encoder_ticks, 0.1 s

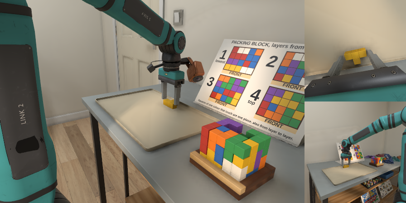R joints -2 -2 117 0 65 16, 603 20 37, 0 0 -100, 25 97 0, 73. Camera -19 -463 321, 68 64 -35, 68 -73 0
2024,2026,3382,2047,2784,2234,73

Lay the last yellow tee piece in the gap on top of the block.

2024,2028,3386,2047,2776,2235,73
